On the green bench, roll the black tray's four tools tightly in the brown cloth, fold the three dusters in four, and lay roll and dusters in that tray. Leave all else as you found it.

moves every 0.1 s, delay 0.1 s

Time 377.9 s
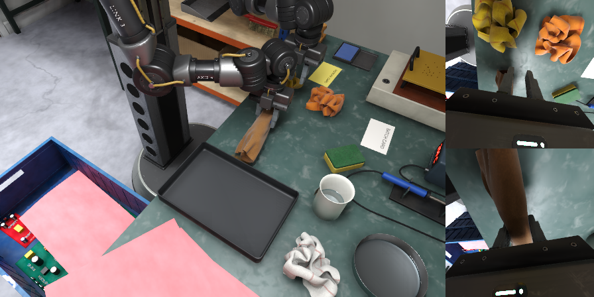C552 R531667409496599490591500459035e457618410 L555652440500600500581500442025e519620504

R502497497499484501500
R502497496499484501500
R503497495499485501500
R503497496499485501500
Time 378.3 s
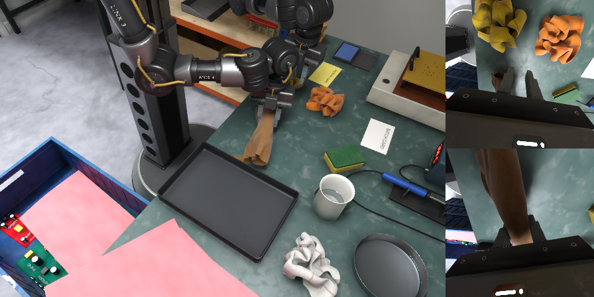C552 R532666408496599489598501479035e458618410 L555652440500600500581500442025e519620504

R503497496499484501500
R503497496500484501500
R502498496500484501500
R502499496499484501500
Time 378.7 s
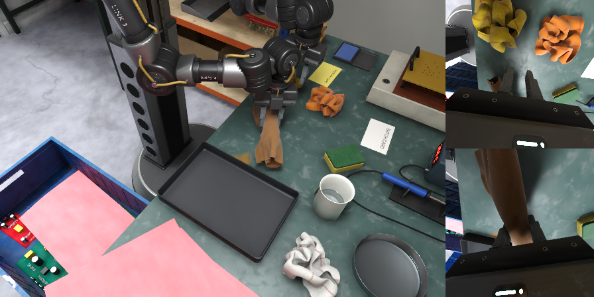C552 R533665406498599487600503503035e460618410 L555652440500600500581500442025e519620504

R502499496499484501500
R501499496499484501500
R501499496500484500500
R501500496501484500500
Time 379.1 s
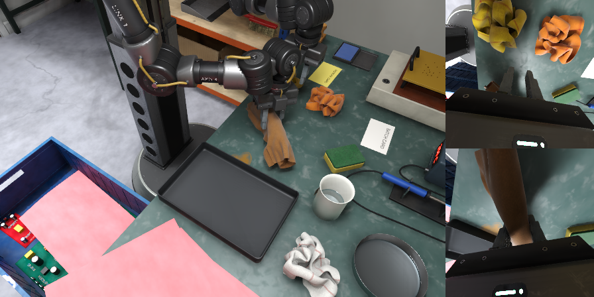C552 R534665404500599486596504529036e460618409 L555652440500600500581500442025e519620504

R501501496501484501500
R501501496501484501500
R501501496501483500500
R500502497501483500500
